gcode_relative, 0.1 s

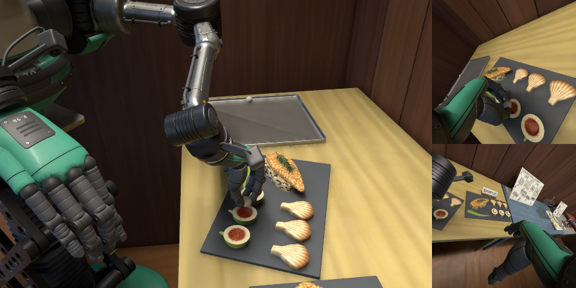R 465 -183 226, 0 0 -100, 100 0 0, 96, tips 15 -12 123, 21 106 124, 4 106 125, -13 107 122, -28 104 102. L 527 114 66, 0 1 -100, -19 -98 -1, 11, tips 15 -33 124, 24 -60 125, 7 -58 125, -10 -43 56, -22 -42 51. Base. Camera 773 -359 504, -47 72 -51, 85 52 -4

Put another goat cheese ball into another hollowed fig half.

T2 G91 G1 X0.4 Y-0.4 Z-4.9 A0.0 B0.0 C0.0 S0.0
T2 M100 (thumb) 1.3 0.5 0.0
